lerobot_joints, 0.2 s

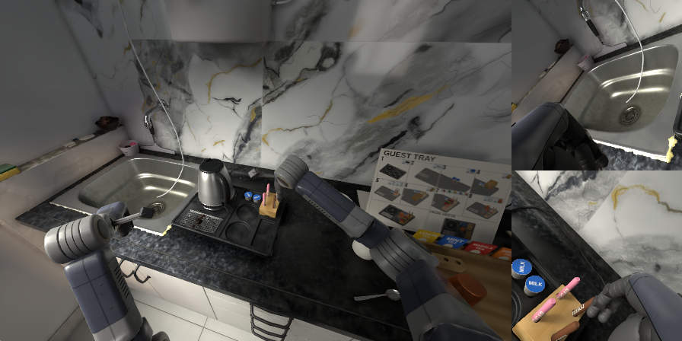R joints 18 65 -65 81 27 -85 52, 616 -71 990, 6 -1 -100, 100 -6 6, 38, tips 15 20 124, 24 71 126, 6 74 125, -10 41 59, -22 40 54. L joints 17 19 13 124 -5 -92 -2, 443 396 1006, 21 13 -97, -83 -50 -25, 0, tips 21 -44 80, 17 -48 125, 6 -44 74, -10 -40 66, -22 -39 60. Torso joints 597. Base. Camera 121 4 1473, 80 2 -61, 3 -100 0
{"right_j1.pos": 18.2, "right_j2.pos": 65.3, "right_j3.pos": -64.6, "right_j4.pos": 81.5, "right_j5.pos": 27.0, "right_j6.pos": -84.6, "right_j7.pos": 51.7, "right_grip.pos": 39, "right_thumb_x.pos": 14.6, "right_thumb_y.pos": 20.0, "right_thumb_z.pos": 124.5, "right_index_x.pos": 23.7, "right_index_y.pos": 71.2, "right_index_z.pos": 126.1, "right_middle_x.pos": 5.8, "right_middle_y.pos": 74.2, "right_middle_z.pos": 125.3, "right_ring_x.pos": -9.8, "right_ring_y.pos": 40.8, "right_ring_z.pos": 59.2, "right_little_x.pos": -21.7, "right_little_y.pos": 40.0, "right_little_z.pos": 54.2, "left_j1.pos": 16.7, "left_j2.pos": 19.4, "left_j3.pos": 12.7, "left_j4.pos": 124.2, "left_j5.pos": -4.5, "left_j6.pos": -91.6, "left_j7.pos": -1.7, "left_grip.pos": 0, "left_thumb_x.pos": 20.6, "left_thumb_y.pos": -44.4, "left_thumb_z.pos": 80.0, "left_index_x.pos": 17.2, "left_index_y.pos": -47.8, "left_index_z.pos": 124.5, "left_middle_x.pos": 5.8, "left_middle_y.pos": -43.6, "left_middle_z.pos": 74.3, "left_ring_x.pos": -10.3, "left_ring_y.pos": -40.5, "left_ring_z.pos": 66.4, "left_little_x.pos": -22.2, "left_little_y.pos": -38.7, "left_little_z.pos": 59.7, "t1.pos": 597.4, "forward.pos": 0.0, "left.pos": 0.0, "turn_left.pos": 0.0}

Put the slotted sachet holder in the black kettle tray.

{"right_j1.pos": 26.4, "right_j2.pos": 63.2, "right_j3.pos": -64.7, "right_j4.pos": 87.9, "right_j5.pos": 28.5, "right_j6.pos": -86.0, "right_j7.pos": 48.3, "right_grip.pos": 89, "right_thumb_x.pos": 14.6, "right_thumb_y.pos": -7.0, "right_thumb_z.pos": 124.5, "right_index_x.pos": 23.7, "right_index_y.pos": 98.2, "right_index_z.pos": 125.1, "right_middle_x.pos": 5.8, "right_middle_y.pos": 100.2, "right_middle_z.pos": 125.3, "right_ring_x.pos": -10.0, "right_ring_y.pos": 40.5, "right_ring_z.pos": 60.6, "right_little_x.pos": -20.7, "right_little_y.pos": 39.0, "right_little_z.pos": 58.2, "left_j1.pos": 16.7, "left_j2.pos": 19.2, "left_j3.pos": 12.7, "left_j4.pos": 124.3, "left_j5.pos": -4.5, "left_j6.pos": -91.4, "left_j7.pos": -1.6, "left_grip.pos": 0, "left_thumb_x.pos": 21.1, "left_thumb_y.pos": -44.2, "left_thumb_z.pos": 80.3, "left_index_x.pos": 17.5, "left_index_y.pos": -48.2, "left_index_z.pos": 124.6, "left_middle_x.pos": 5.8, "left_middle_y.pos": -43.6, "left_middle_z.pos": 74.3, "left_ring_x.pos": -10.3, "left_ring_y.pos": -40.4, "left_ring_z.pos": 66.7, "left_little_x.pos": -22.1, "left_little_y.pos": -38.6, "left_little_z.pos": 59.6, "t1.pos": 598.2, "forward.pos": 0.0, "left.pos": -0.1, "turn_left.pos": 0.0}
